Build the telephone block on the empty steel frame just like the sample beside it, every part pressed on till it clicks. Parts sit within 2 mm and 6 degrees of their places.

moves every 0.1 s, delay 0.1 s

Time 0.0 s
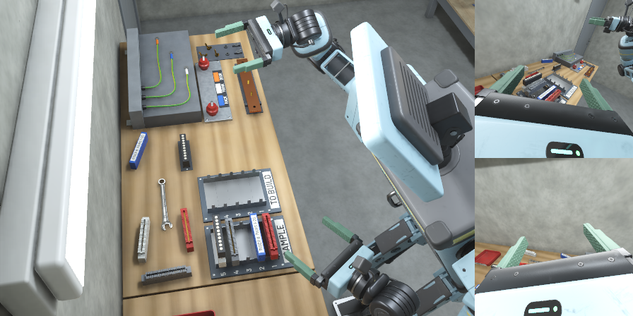C551 R493682485408507462462481590110e569736552 L536719379431508572572501569110e604780309

hold
R500497500 L500497500
R501489500e496495497 L500489500e501489498
R502480501500500501500e494489496 L501480500500500501500e503479497
R502474500e495482497 L501474500e501474497
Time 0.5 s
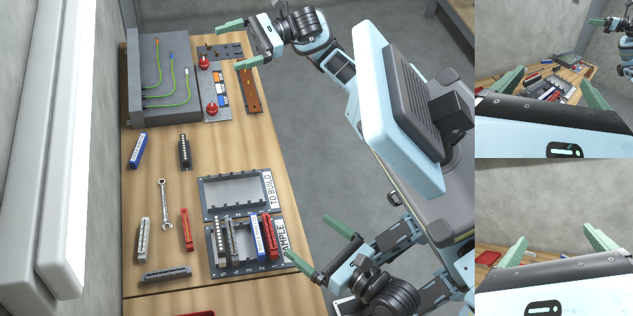C551 R494676486408506462462481590110e567733551 L537713379431507572572501569110e604775309

R501474500e495478498 L501474500e499473498
R500475500e497478498 L500476500e501474498
R500479500e498481498 L500479500e505476499
R500481500e499483497 L500481500e507477499
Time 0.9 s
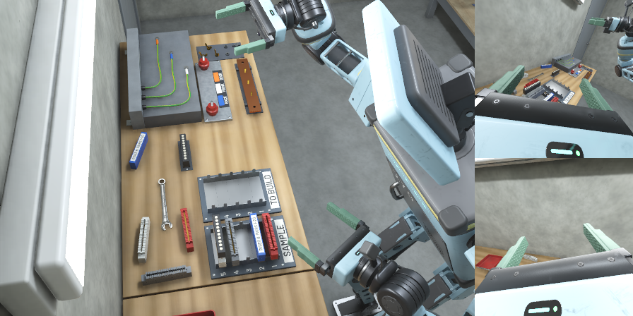C551 R494667486407506463462480590110e566723550 L537703379431507572572501569110e604763308

R499485500e499487496 L499485500e511479500
R497495499500500499500e498496494 L499494500500500499500e515486501
R497502499e498502495 L499501499e510495501
Re498502498 Le502500500
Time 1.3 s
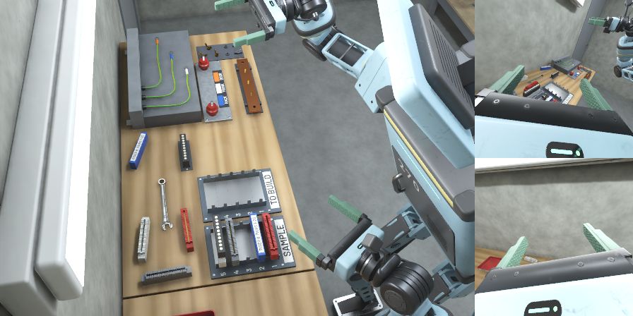C551 R493663485408507463462481590110e565721548 L537700379431508572572501569110e609757308

R500500500
hold
hold
B502497500
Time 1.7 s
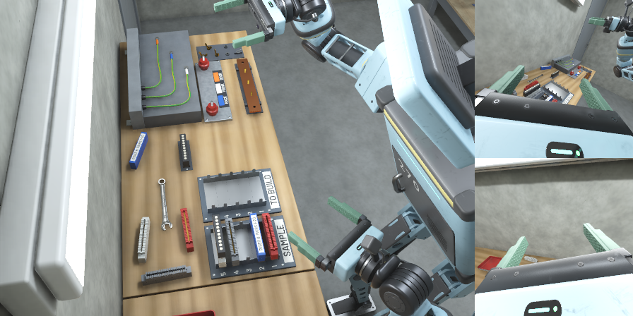C551 R493663485408507463462481590110e565721548 L536700379431508572572501569110e609757308

B507491500
B514483500
B521476500
B525471500
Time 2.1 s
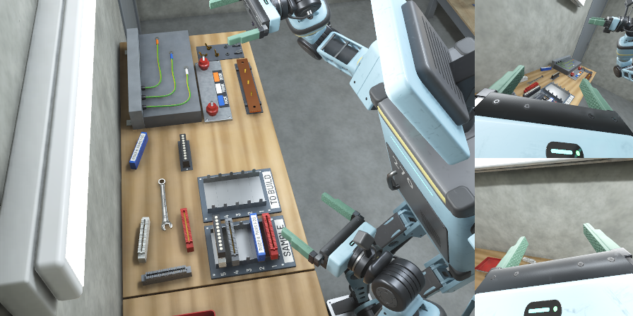C551 R486663490408507463462481590110e558721552 L530700383431507572572501569110e602757312

B525470500
B523472500
L502499500 B519477499
B512485499
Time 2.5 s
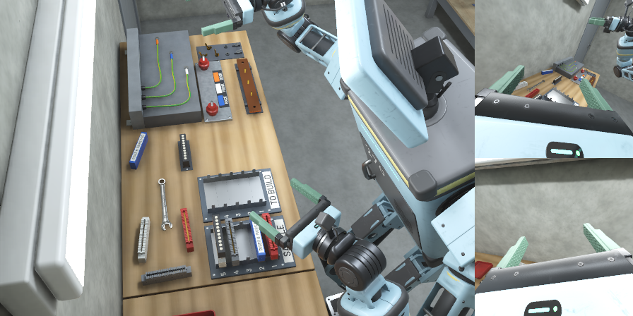C551 R472664499408507463462481590110e545721561 L516700392431508572572501569110e588757321

B505494500
hold
hold
hold
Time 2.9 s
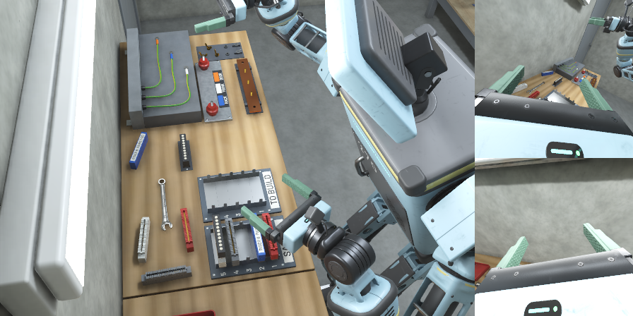C551 R471663499408507463462481590110e543721562 L515700392431507572572501569110e586757322

hold
hold
hold
hold
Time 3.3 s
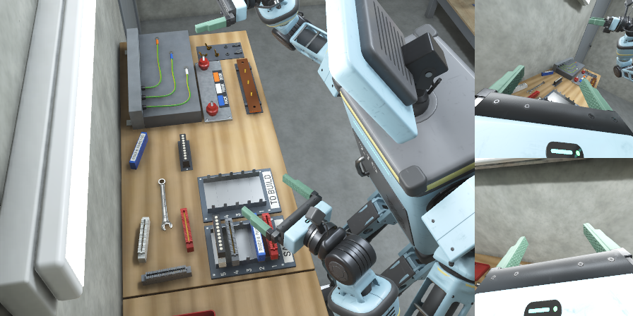C551 R471663499408507463462481590110e543721562 L514700393431508572572501569110e586757322

R499506494500498499460
R497514486501496497460
R496525475502493494460
R496533466503489491460
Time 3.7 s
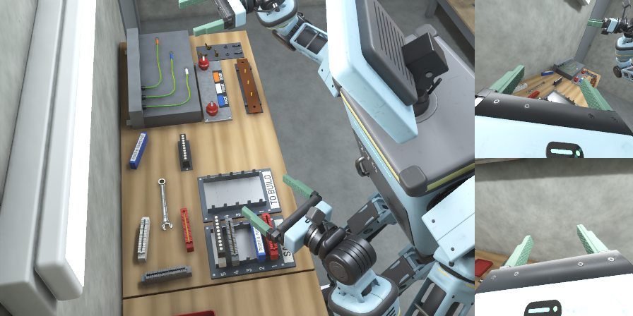C551 R470669493410512457456481588073e543721562 L514700393431508572572501569110e586757322

R496536463504487490467
R496535464505486489500
R497533466505486490500
R498530470505487491500e497477503
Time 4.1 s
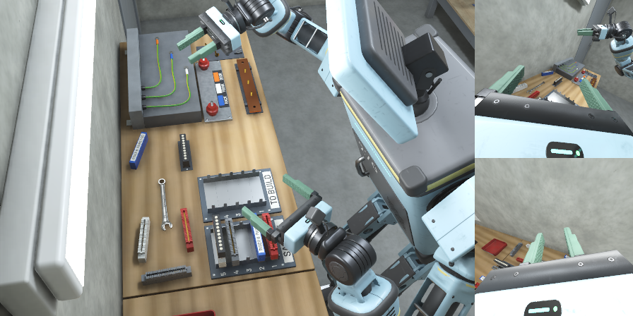C551 R468686476425530441435484574040e543714564 L514700393431508572572501569110e586757322

R497529472506487491500e487490495
R497530472507487490500e476507486
R498530470507486490500
R498531470508485491500
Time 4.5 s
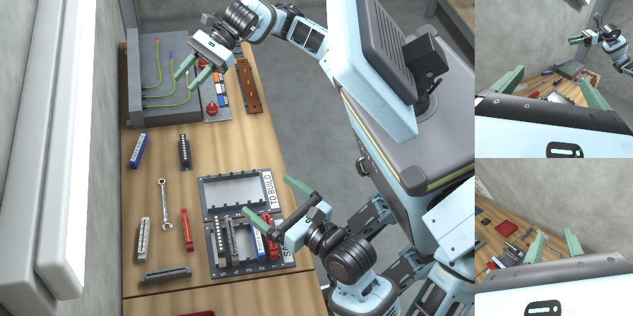C551 R467699464444546432419488558040e534715558 L514700393431508572572501569110e586758322

R499529472509486492500
R499529473509486492500
R499528473510486493500
R499529474510486493500
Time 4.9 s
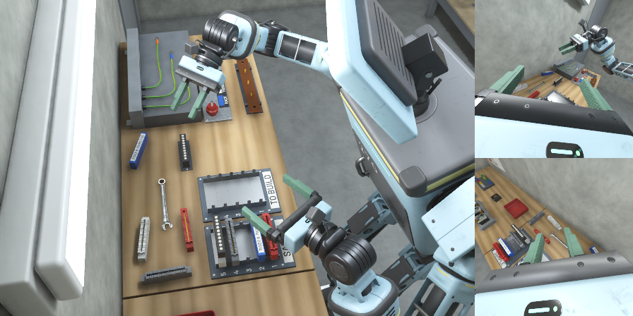C551 R467710454462560429409490540040e522721546 L514700393431508572572501569110e586757322

R499529474510486493500
R499529474511486494500
R498529473511486496500e480500470
R498530474511486496500
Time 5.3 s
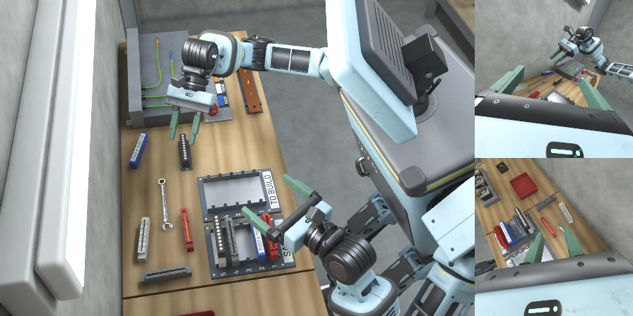C551 R466723442483573434402494519040e512723532 L514700393431508572572501569110e586757322

R498531474512486496500
R498534473512486497500
R497536474512487498500
R498540475512487499500
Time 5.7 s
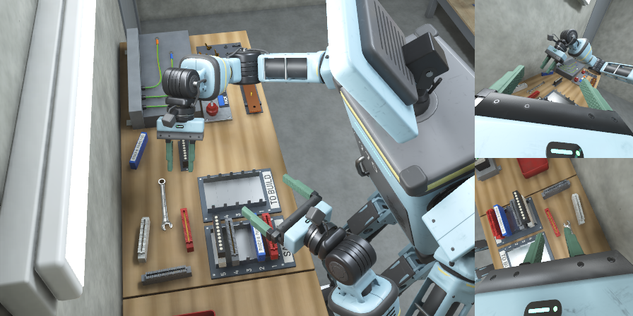C551 R465738431500585447400497497040e505724517 L514700393431508572572501569110e586757322

R499543477511487499500
R499545480510488500500
R500538486508492500500
R501526492504496501500
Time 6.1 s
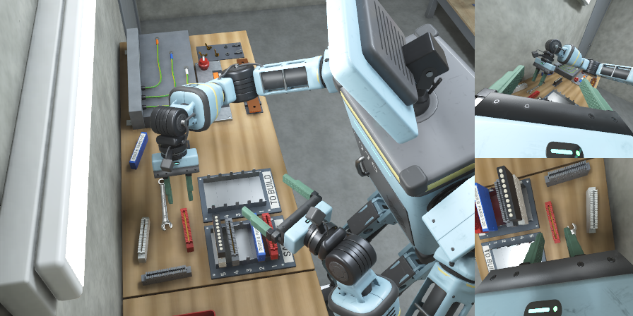C551 R465756422509592461402500480040e503727504 L514700393431508572572501569110e586757322

R501514497
R501506500500500500500
R500501500
hold
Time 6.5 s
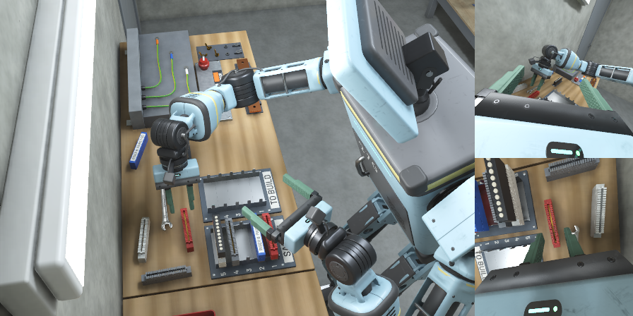C551 R465760422508592462402500478040e503728504 L514700393431508572572501569110e586757322

hold
R501505498
R503513495
R504524491
R505530488500501500500
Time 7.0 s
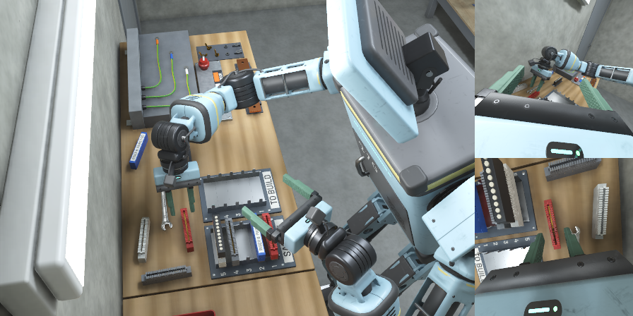C551 R466765419508592462402500478040e504731502 L514700393431508572572501569110e587757322

R505528488
R502520491
R501511496
hold
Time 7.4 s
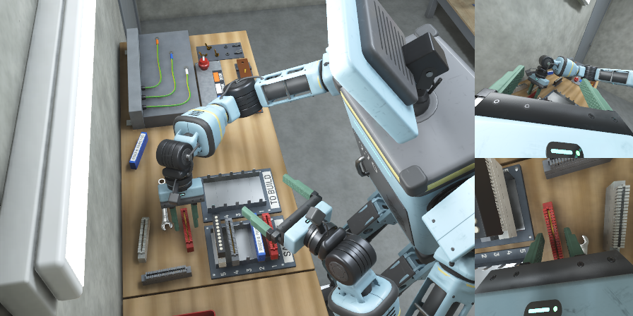C551 R468774416508592462402500479040e506735500 L514700393431508572572501569110e586757322

R500500500
hold
R500500500500500500460
hold
hold
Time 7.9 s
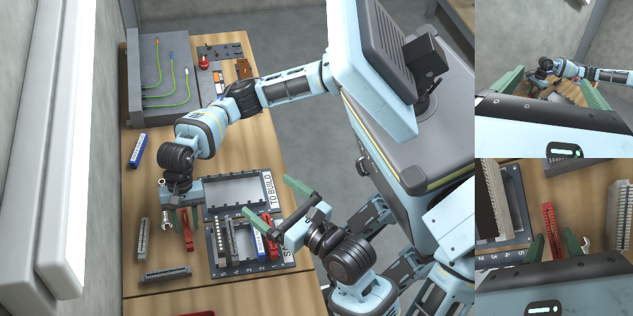C551 R468775416508592462402500479033e506735500 L514700393431508572572501569110e586757322

hold
hold
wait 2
R500494500
R500487500
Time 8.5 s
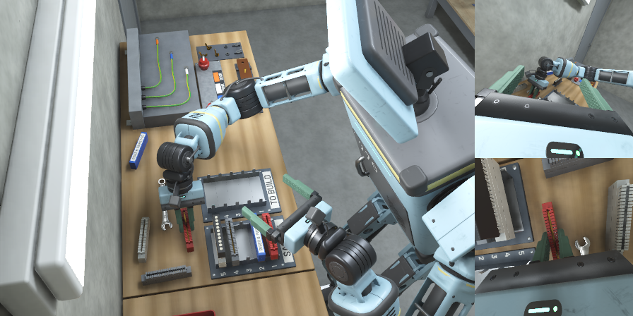C551 R468774416508592462402500479017e505734500 L514700393431508572572501569110e587757322

R502473501
R505461503
R511455508
R518456513500501500500
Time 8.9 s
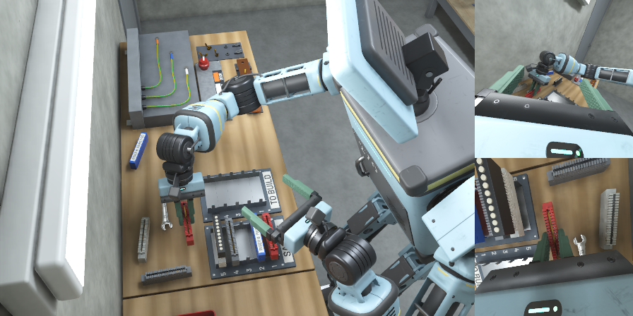C551 R469761416508592461402500479017e503729502 L514700393431508572572501569110e586757322

R527464518
R535474524500501499500
R540486527
R542494528500501499500
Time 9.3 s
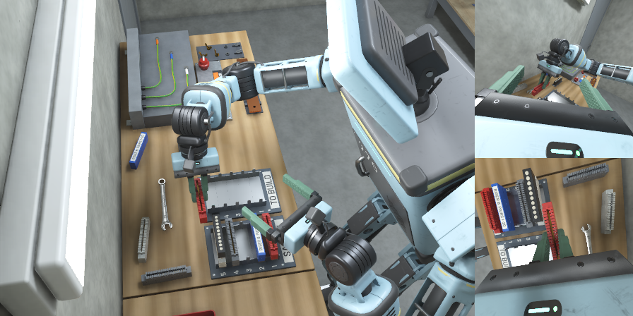C551 R482747425507592461402499481017e505726514 L514700393431508572572501569110e587757322

R543499529
R543502529
R542505528500501499500
R542509528
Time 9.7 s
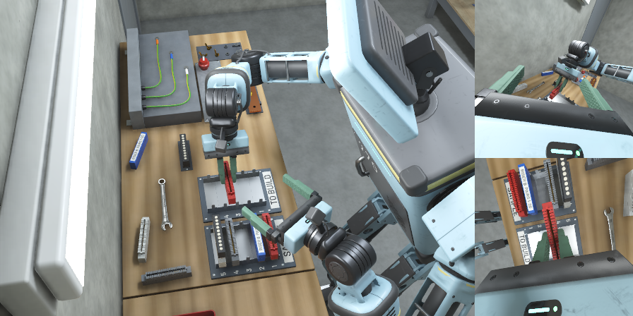C551 R500747438507592461402500482017e513727530 L514700393431508572572501569110e587757322

R537516525500501500500
R529524519
R517525511
R507519505
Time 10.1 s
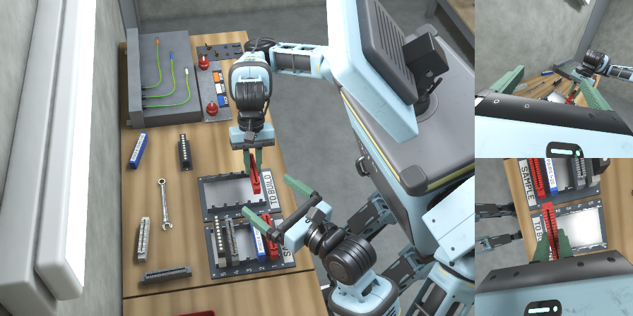C551 R515755447506592461401499484017e522729542 L514700393431508572572501569110e587757322

R502511502
hold
hold
R500503500
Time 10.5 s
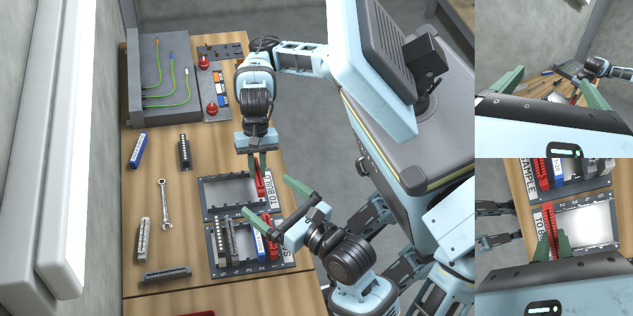C551 R515759448506592461401500483017e523729543 L514700393431508572572501569110e586757322

R501507499
R501509499501501500500
R501509500
R501509500
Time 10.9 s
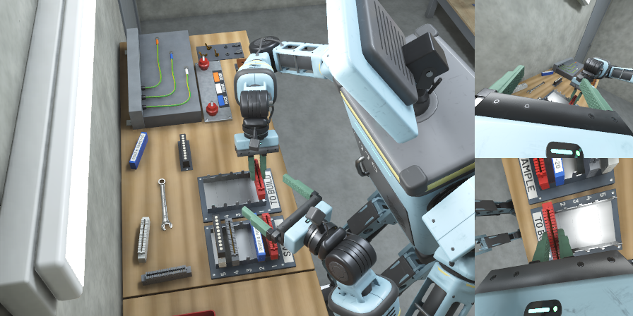C551 R516761448506592462401500484017e524731543 L514700393431508572572501569110e586757322

R500509500
R500511500
R500513500
R500513500
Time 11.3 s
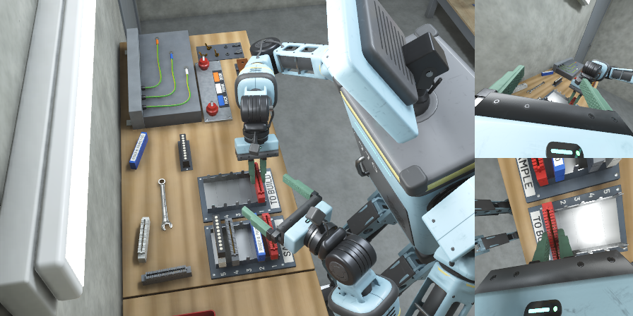C551 R516766448506592462401500484017e525732543 L514700393431508572572501569110e586757322

R500514501
R500515501
hold
hold
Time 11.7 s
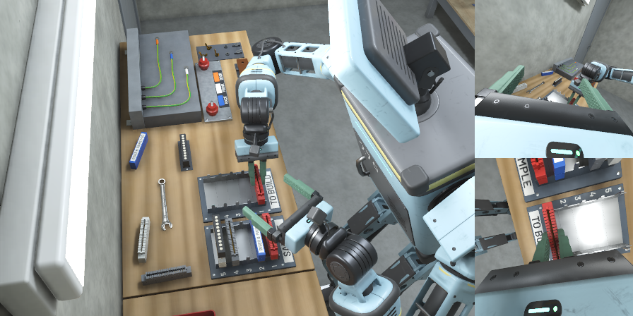C551 R516767448506592461401499484017e526732544 L515700393431507572572501569110e587757322

hold
R501508500
R501503500501500499510
R501502500501500499506
R500498500
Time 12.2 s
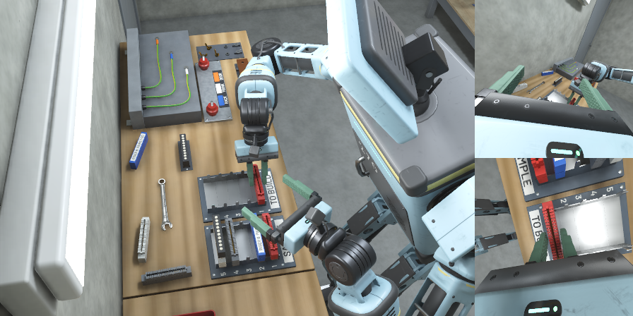C551 R516767448507592461401500484023e525733543 L514700393431508572572501569110e586757322

R500491500
R499484501
R493475503
R485471507500501500500
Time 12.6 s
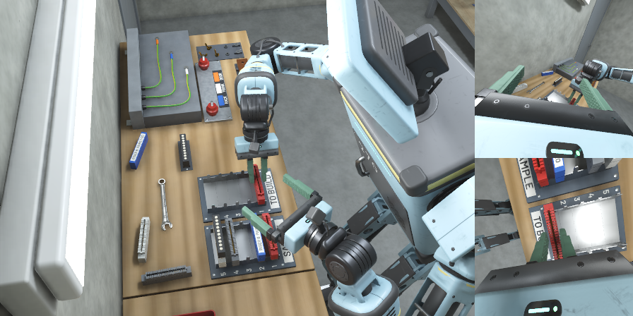C551 R515761449506592462401500484023e524730543 L514700393431508572572501569110e586757322

R471475514500503500500
R458485521500504500517
R452493524500504500500
R450497525500505500500
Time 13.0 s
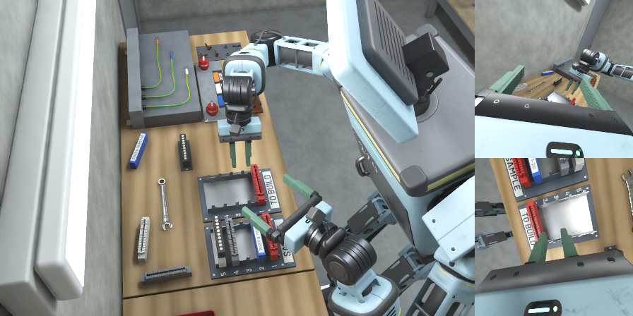C551 R499753456504592461401500489040e524724546 L514700393431508572572501569110e586757322

R450499525499506500500
R450500525499506500500
R450501525500506500500
R450501525500506501500
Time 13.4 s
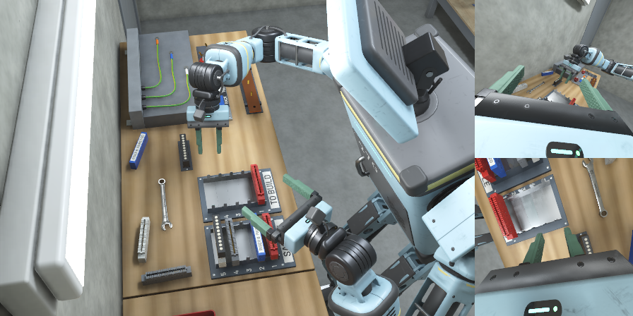C551 R477753467502592460400501498040e523723546 L514700393431508572572501569110e586757322

R450501524500506501500
R450500524500506500500
R450500524500506500500
R450501524500506501500
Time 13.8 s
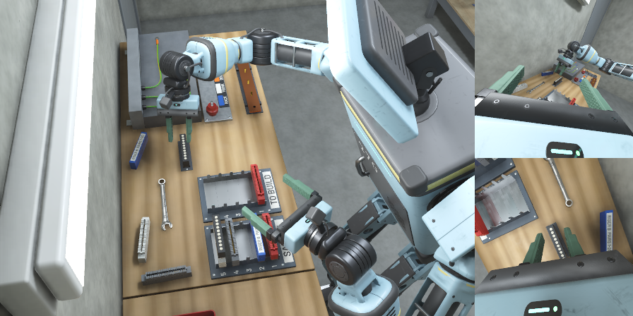C551 R452753479498591459400501508040e518722541 L514700393431508572572501569110e586757322

R450503524500506501500
R451507522500505501500
R454516518501505501500
R460525513501504500500
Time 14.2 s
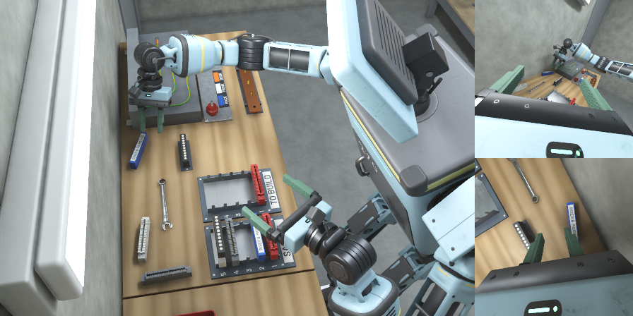C551 R434756487495591459401501514040e510720530 L514700393431508572572501569110e586757322

R474526506
R488521500501501501500
R496512499
hold
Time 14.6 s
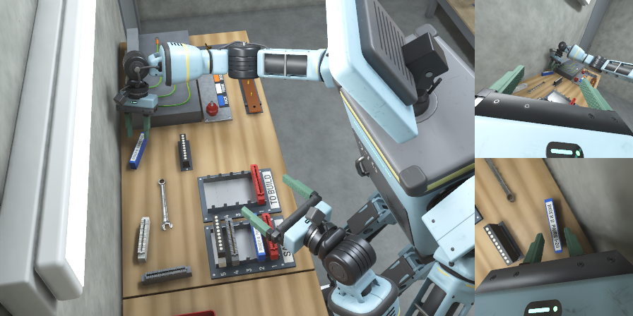C551 R427764489494591460401500516040e506720523 L514700393431508572572501569110e586757322

hold
hold
R500506497500501500500
R500512494
R499517491
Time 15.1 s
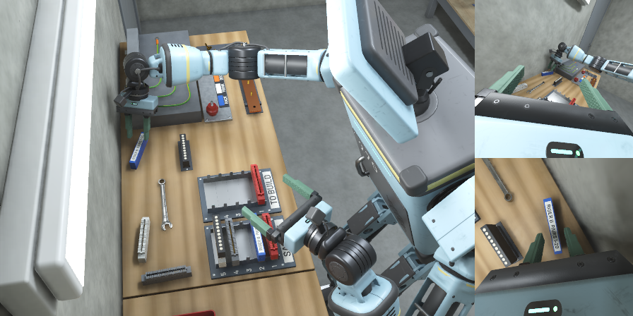C551 R427767488493591460401500517040e506721522 L514700393431508572572501569110e587757322

R499519490
R499518492
R499513495
R499506497
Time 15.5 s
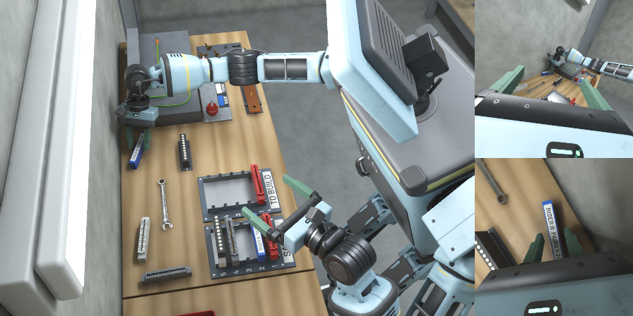C551 R426774485493591460401500517040e506724519 L514700393431508572572501569110e586757322

R500502499
hold
hold
R500500500500500500460
hold
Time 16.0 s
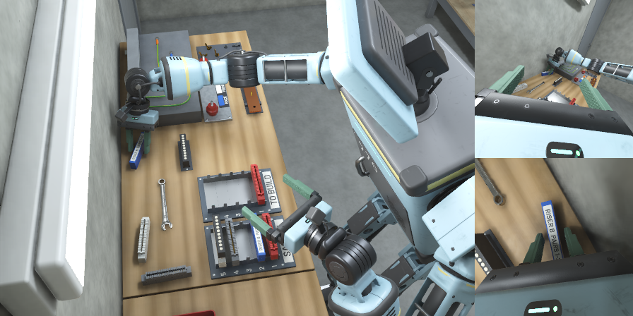C551 R426775484493591460401500517040e506724519 L514700393431508572572501569110e586757322

hold
hold
hold
hold
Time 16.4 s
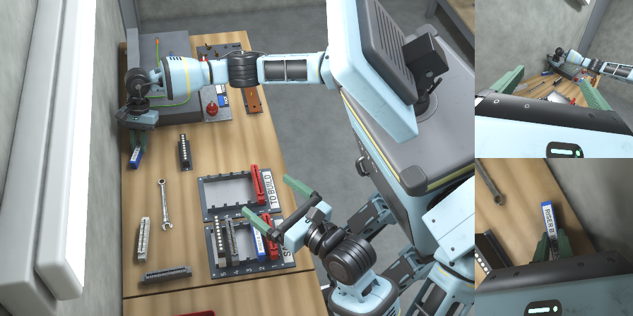C551 R426775484493591460401500517017e506724519 L514700393431508572572501569110e586757322

R500499500
R500492500
R501483500
R506470497500499500500
R513462493500498500500
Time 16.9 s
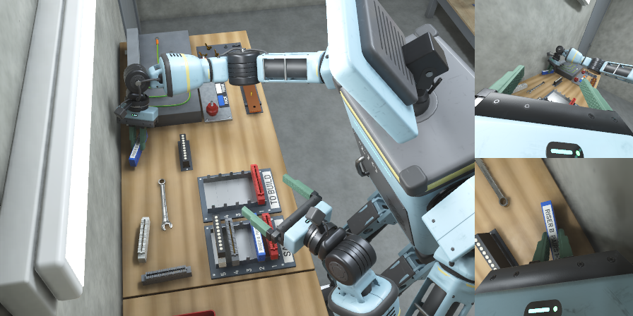C551 R427768483493591460401500517017e506722521 L514700393431508572572501569110e586757322

R525463489500497500500
R535471484499496500500
R542482481499495499500
R546490479499494499500
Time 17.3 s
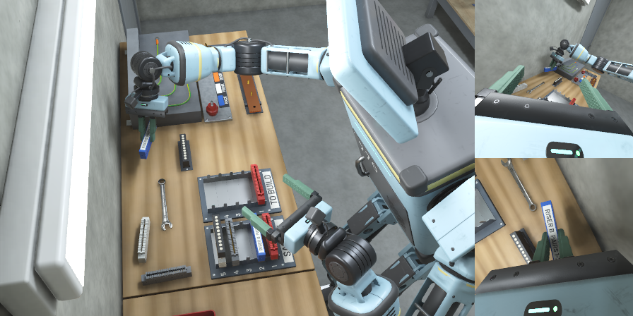C551 R441755477495591459401499511017e512722532 L514700393431508572572501569110e587757322

R547497478500493499500
R547499478500493500500
R547500477500493500500
R548500477499493499500
